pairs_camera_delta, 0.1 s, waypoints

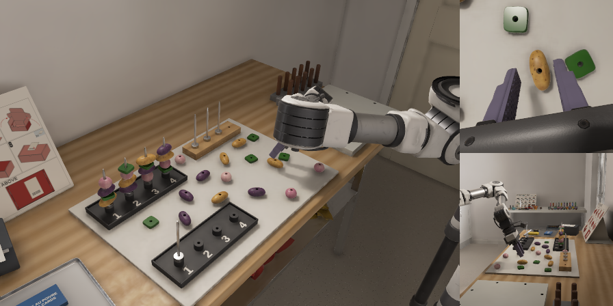R 144 -8 1311, -39 58 71, 56 -46 68, 38. Base. Camera 1643, 5 -81 -58

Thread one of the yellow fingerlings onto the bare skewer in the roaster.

position x=-2 y=+32 z=+24 rotation rx=+0.1 ry=+0.0 rz=-0.1 grip=-3 | base forward=+0 left=+0 turn_left=+0.0
